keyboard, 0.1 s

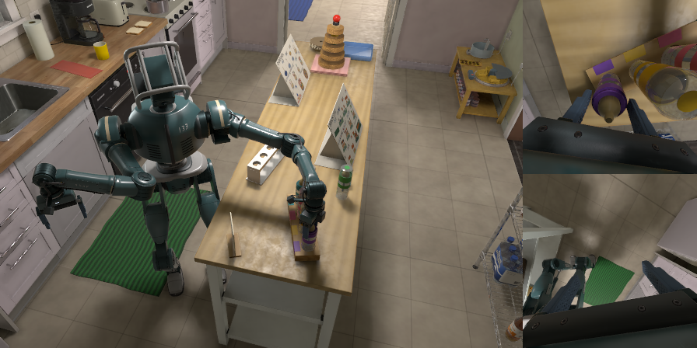R -682 1044 914, -1 100 0, -90 -1 -43, 110. L 183 1160 965, 0 100 -1, 56 1 83, 64. Base. Camera 1297, 0 67 74, 100 0 0

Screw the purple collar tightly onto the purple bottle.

-
